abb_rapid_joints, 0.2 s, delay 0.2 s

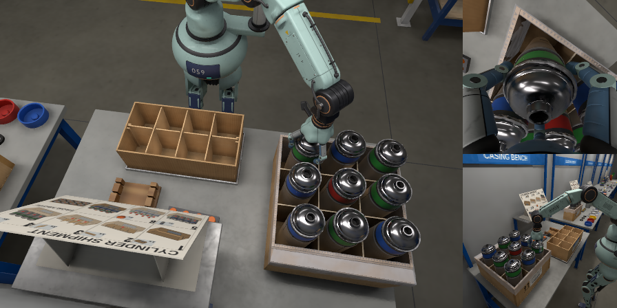R joints -43 51 66 -3 60 -46, 466 439 267, 0 0 -100, -1 100 0, 92, tips 0 -56 147, 47 27 146, -45 25 146. Torso joints 322. Base. Camera 962 260 1083, -47 -7 -88, -16 99 0
MoveAbsJ [-43.2,51.4,65.7,-3.1,60.2,-45.8], vmax, fine, tool0;
g_MoveTo 91.8;
Set_thumb [0.0,-55.8,146.8];
Set_index [47.1,26.7,146.4];
Set_middle [-45.3,25.2,146.3];
Set_torso [322.3];
Set_base [0.0,0.0,0.0];

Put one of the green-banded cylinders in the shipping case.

MoveAbsJ [-43.3,49.5,66.0,-3.1,61.8,-45.8], vmax, fine, tool0;
g_MoveTo 75.4;
Set_thumb [0.0,-33.3,144.7];
Set_index [13.5,8.1,138.5];
Set_middle [-12.6,7.6,138.3];
Set_base [0.1,0.2,0.0];
